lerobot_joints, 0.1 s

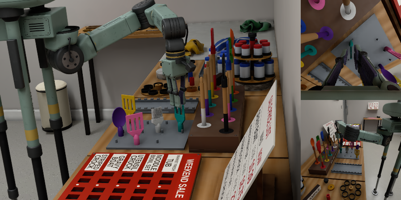R joints -37 108 85 112 72 88 -29, 645 -164 121, 0 0 -100, -73 -69 0, 18. Torso joints 616. Base. Camera 757 -1766 655, -12 94 -31, 99 10 -8
{"j1.pos": -36.7, "j2.pos": 108.0, "j3.pos": 85.1, "j4.pos": 111.6, "j5.pos": 71.6, "j6.pos": 87.8, "j7.pos": -28.6, "grip.pos": 15, "t1.pos": 616.4, "forward.pos": 0.0, "left.pos": 0.0, "turn_left.pos": 0.0}

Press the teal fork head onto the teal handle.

{"j1.pos": -36.5, "j2.pos": 106.1, "j3.pos": 88.1, "j4.pos": 112.9, "j5.pos": 74.5, "j6.pos": 85.4, "j7.pos": -29.3, "grip.pos": 15, "t1.pos": 616.3, "forward.pos": -0.1, "left.pos": 0.1, "turn_left.pos": 0.0}
